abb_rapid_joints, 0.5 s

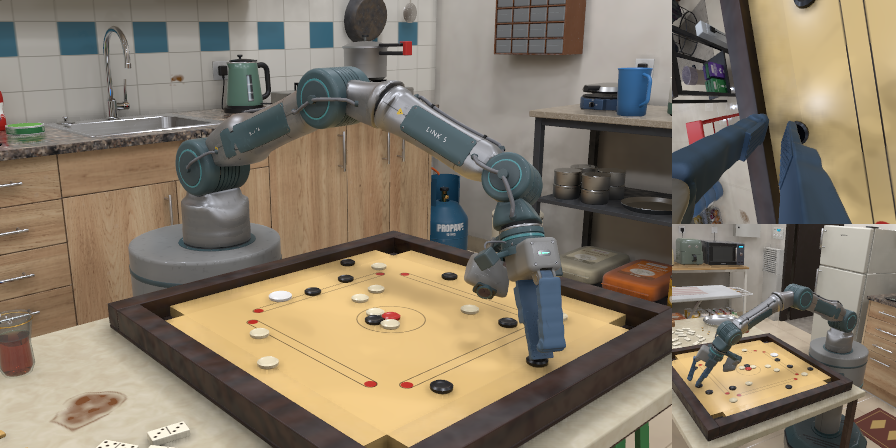R joints 26 61 52 -26 45 -39, 751 -435 790, 23 -45 -86, -40 76 -51, 21. Torso joints 23. Base. Camera 752 -1373 1214, -29 92 -26, 95 30 -2
MoveAbsJ [26.0,60.6,51.8,-25.6,45.0,-38.6], vmax, fine, tool0;
g_MoveTo 20.8;
Set_torso [22.6];
Set_base [0.0,0.0,0.0];

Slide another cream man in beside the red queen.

MoveAbsJ [25.6,60.0,50.0,-24.5,47.8,-39.8], vmax, fine, tool0;
Set_base [0.0,-0.1,0.0];
